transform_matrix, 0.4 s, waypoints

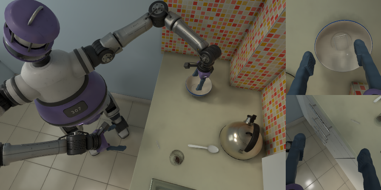R 425 121 142, 3 67 -74, 100 -4 0, 100. L 374 632 130, -3 -6 -100, -89 46 0, 76. Camera 703 144 952, -44 21 -87, 51 86 -6
right matrix: 0.030 0.999 0.026 0.425 0.743 -0.040 0.668 0.121 0.669 -0.001 -0.743 0.142; gripper: 0.100
left matrix: -0.454 -0.890 -0.027 0.374 -0.889 0.455 -0.058 0.632 0.064 -0.003 -0.998 0.130; gripper: 0.076

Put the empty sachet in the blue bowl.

right matrix: 0.031 0.999 0.026 0.425 0.743 -0.040 0.668 0.121 0.669 -0.001 -0.743 0.142
left matrix: -0.454 -0.891 -0.026 0.390 -0.888 0.455 -0.066 0.575 0.070 -0.007 -0.997 0.182; gripper: 0.100
